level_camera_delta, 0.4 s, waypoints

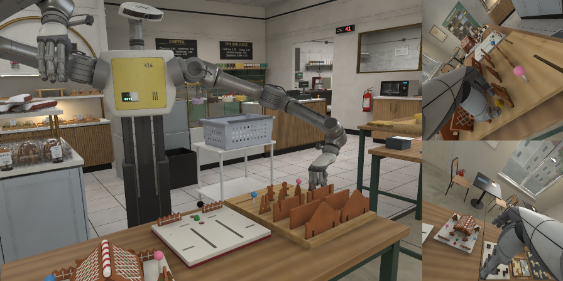R -386 -25 822, 0 100 0, 23 0 -97, 104, tips 9 -10 133, 25 112 135, 7 113 135, -11 113 131. L 416 440 1181, 3 99 -13, 82 5 58, 17, tips 15 -27 134, 16 -73 136, 7 -47 80, -11 -43 71. Base. Camera 1298, -1 19 98, 100 4 0

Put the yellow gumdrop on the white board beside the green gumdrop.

R500500500 L500513499500500500493t501494500i501506500m500500500r500500500 B500500500
